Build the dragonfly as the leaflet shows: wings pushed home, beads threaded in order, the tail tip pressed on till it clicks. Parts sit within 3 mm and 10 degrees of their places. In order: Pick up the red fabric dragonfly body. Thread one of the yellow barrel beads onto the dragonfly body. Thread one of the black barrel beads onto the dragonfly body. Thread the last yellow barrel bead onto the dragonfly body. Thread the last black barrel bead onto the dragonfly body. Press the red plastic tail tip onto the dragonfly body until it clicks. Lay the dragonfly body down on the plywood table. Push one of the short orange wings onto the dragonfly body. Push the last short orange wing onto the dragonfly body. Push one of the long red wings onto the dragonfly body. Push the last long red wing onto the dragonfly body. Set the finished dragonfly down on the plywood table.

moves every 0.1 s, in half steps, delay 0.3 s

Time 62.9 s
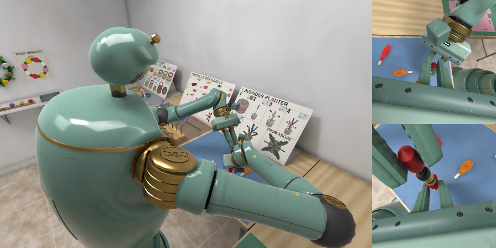C530 R544644410497580560600500505019e563585308 L545617409529569434408500460013e465610462

L500506500
L497508499
L498510501
L500512500
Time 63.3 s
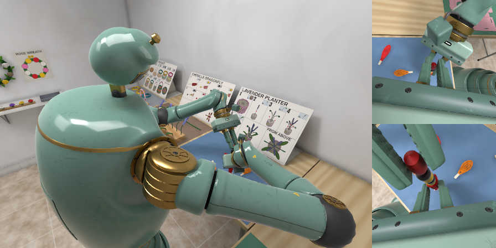C530 R544644410497580560600500505019e563585308 L545618409529570434408501460013e465610461

L500514500
L499514498
L499516498
L499516498
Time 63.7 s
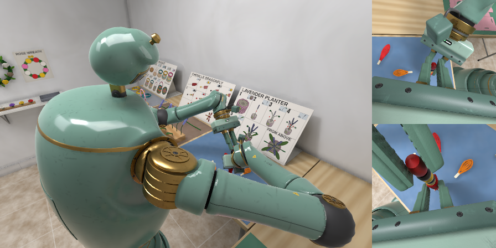C530 R544645410497580559600500504019e563585308 L545620409529569434408501460013e465611461

L500516500
L499510498
hold
L499504498
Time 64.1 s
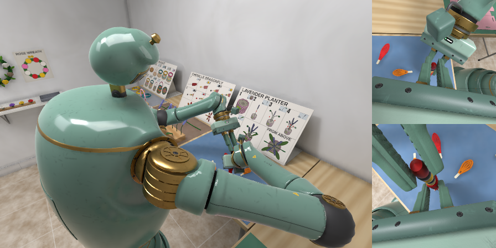C530 R544645410497580560600500504019e563585308 L545621409529569434408501460013e464612461

L499500498
L499498498
L499496498
L500496500
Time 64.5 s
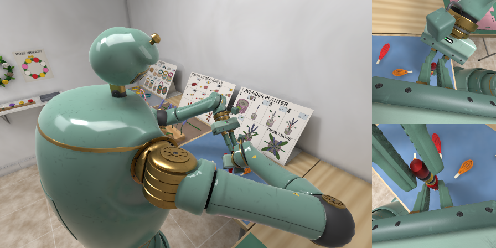C530 R544645410497580560600500504019e563585308 L545621409529569434408501460013e464612461

hold
L500498500
hold
hold
L499500498
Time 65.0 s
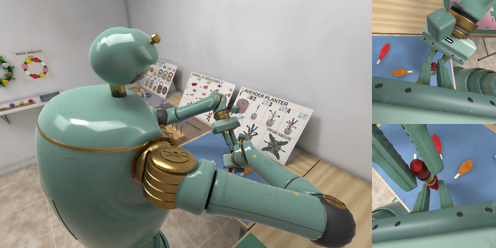C530 R544644410497580560600500505019e563585308 L545621409529570434408501460013e464612461

R499500498500500500518 L500502500
hold
hold
hold
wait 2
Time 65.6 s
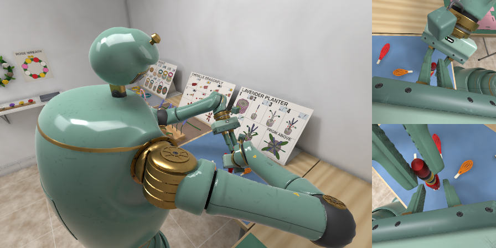C530 R544644410497580560600500505037e563585308 L545621409529570435408501460013e464612461

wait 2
R498498501
R499488503
R499478507
R499474507498498501500
R499476507
R500486504
hold
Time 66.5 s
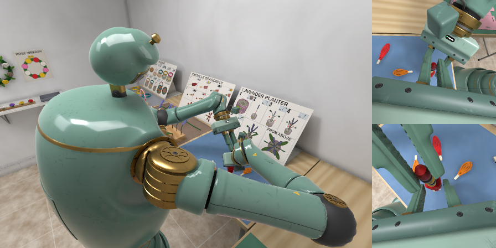C530 R544642411497580560600500505037e563584308 L545621409529570435408501460013e464612461

hold
R498498501500500500488
hold
hold
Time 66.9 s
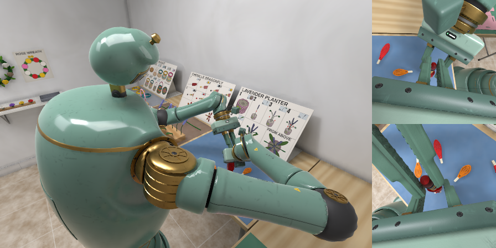C530 R544639411496580559600501505037e564583309 L545621409529570435408501460013e464612461

hold
hold
hold
hold
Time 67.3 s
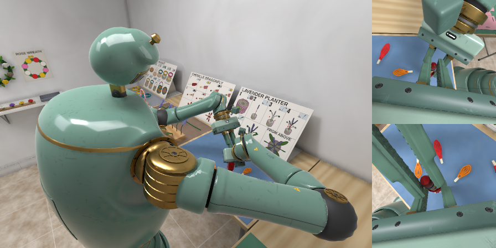C530 R544639412496580559600501505027e564583310 L545621409529570435408501460013e464612461

hold
L499500498500500500517
hold
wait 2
L494488510
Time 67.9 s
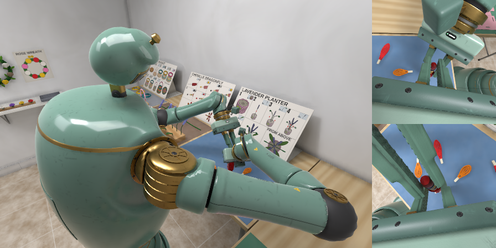C530 R544639412496580559600501505026e564583310 L545621409529570435408501460014e464612461

L486472525
L479482538510506502523
L470520543525514505500
L468556539538520507500e498488513
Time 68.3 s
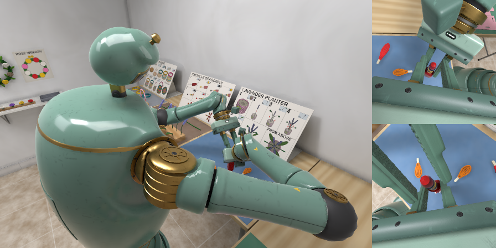C530 R544639412496580559600501505026e564583310 L545620409529570435408501460030e464611461

L469580532545526508500e503496501
L468592530548528511500e506500495
L468592530550526510500
L472588528548526509500
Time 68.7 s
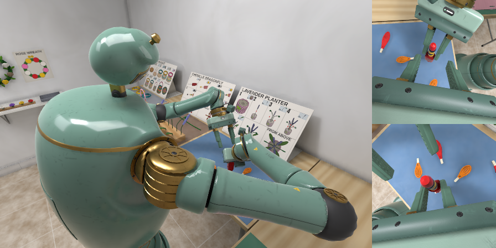C530 R544638412496580559600501505026e564582310 L539624418521581445405504469053e463608466

L475580526545524508500
L479568525539522509500
L482556521531518507500
L487536514522510504500
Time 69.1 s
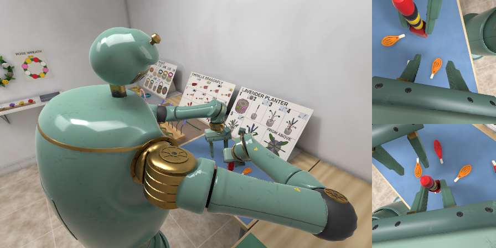C530 R544638412496580559600501505026e564583310 L533645425507597476400505492053e463609465

L493514504510504502500
hold
hold
L496520497500500500488
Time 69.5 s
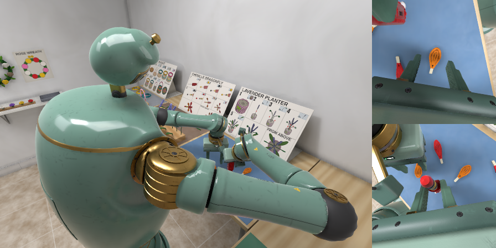C530 R544639412496580559600501505026e564583310 L529657429500600499400500505053e464610462

L493540495
R499500498 L495538494
L499528498
L500516500
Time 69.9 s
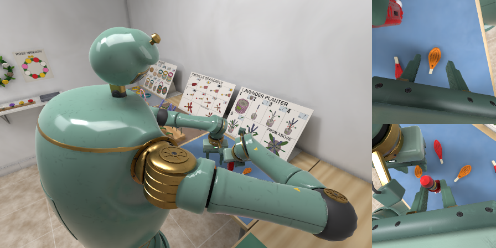C530 R544638412496580559600501505026e564583310 L529660429500600500400500506053e464612462

L497506499
hold
hold
hold
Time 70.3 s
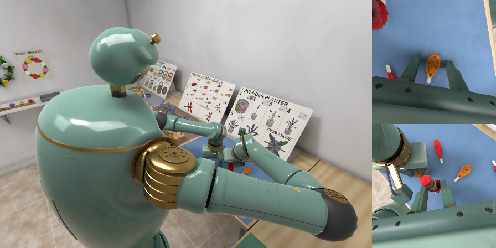C530 R544639411496580559600501505026e564583310 L528666429500600500400500506045e463615460

L500502500500500500460
hold
hold
hold
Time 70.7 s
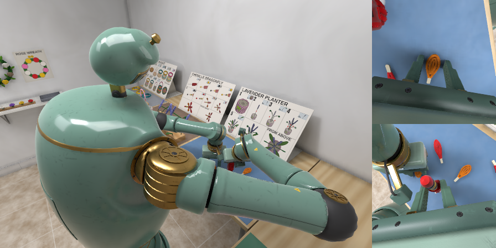C530 R544639411496580559600501505026e564583310 L528666429500600500400500506029e462615460

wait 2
R506526495492516515500 L500478500500494500500
R514554488484534533500 L501458502500486500500e508484507
R513564486480540540500 L506458503500470500500
R510560486480542540500 L511468503500454500500
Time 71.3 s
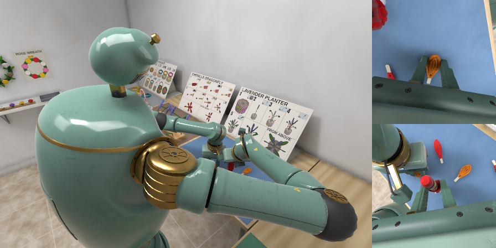C530 R544639411496580559600501505026e564583310 L528666429500600500400500506028e462615460

R509556486481542541500 L511476503500446500500
R504554487479542542500 L512480505500442500500
R499552489478542541500 L513484507498440501500
R496548493477542539500e496522518 L514484509500438500500
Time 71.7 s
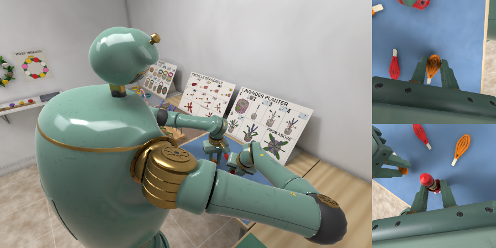C530 R547651409488586550593527475026e563588311 L529658429501600500401501483028e464611462

R492534497478544541500 L512484505500438500500
R492520497483534532500 L509488504500454500500
R496508500492516515500 L504496503500480500500
L500498500
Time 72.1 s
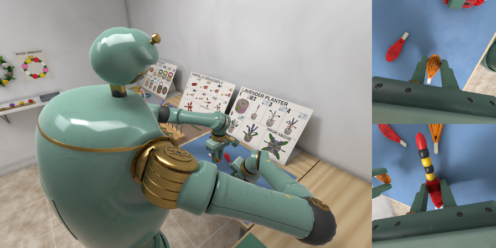C530 R547662407473587542562549439026e562594314 L533654431501600500423500436028e467607462

R500500500501498497500 L500500500500502500500
L500500500
hold
hold
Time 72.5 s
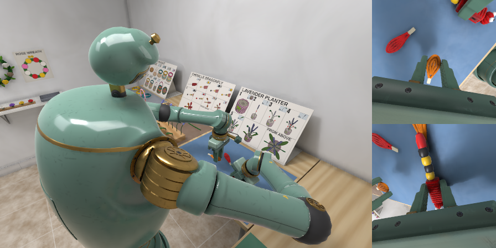C530 R546664407468585541549552430026e561596315 L533653431500600500434500425028e468605463

hold
R501478497499502498500
R501458497496508497500
R503464496487526498500
R503480494476548497500
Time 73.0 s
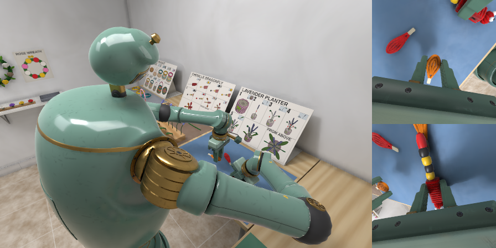C530 R546663407468586541549552430026e561596315 L534653431500600500433500426028e468605463

R503494489470558495500
R503502489470560495500
R503504489470560495500
R504504487470560495500
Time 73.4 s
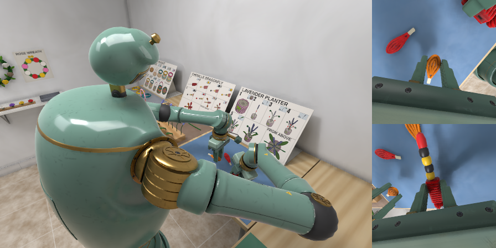C530 R547657406481591536529540413026e562592315 L534653431500600500433500426028e468605463

R503504485469562496500
R502504486470560495500
R499512489476546497500
R498522492483530498500
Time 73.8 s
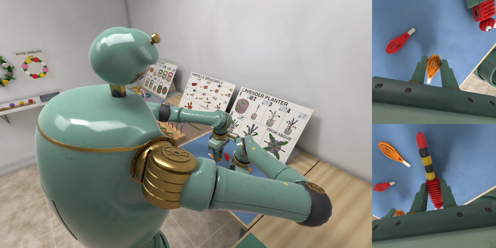C530 R548658403497598519486518403026e563591321 L534653431500600500433500426028e468605463

R500526496492516497500
R499522498
R497514499
R499504498500500500516
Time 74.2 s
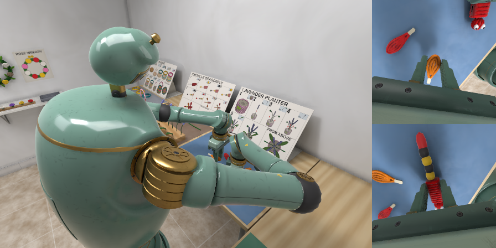C530 R548661401502600504458504409026e563591330 L534653431500600500433500426028e468605463

R500500500
hold
hold
hold
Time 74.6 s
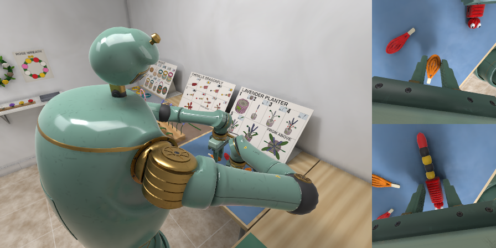C530 R548664401503600503456504410037e562593330 L534653431500600500433500426028e468605463

hold
R501498497506498515500
R503496496513498529500
R504496495520498543500
R506496495525498557500
R509496495528498562500
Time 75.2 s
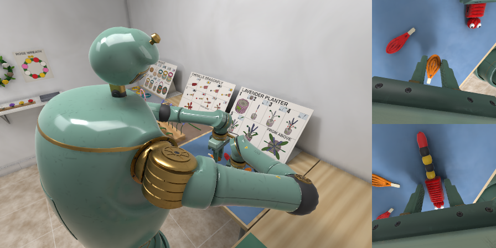C530 R548664401498600504456503410042e562594329 L533653431500600500433500426028e468605463

R509498495528500562500
R507500496528500558500
R505502497524500551500
R504504498516498535500
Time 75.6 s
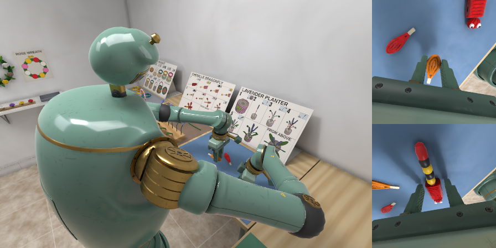C530 R549664400460589521457501410042e560599319 L534653431500600500433500426028e468605463

R502504499510500520500
R500502500506500511500
R499502498502500504483
hold
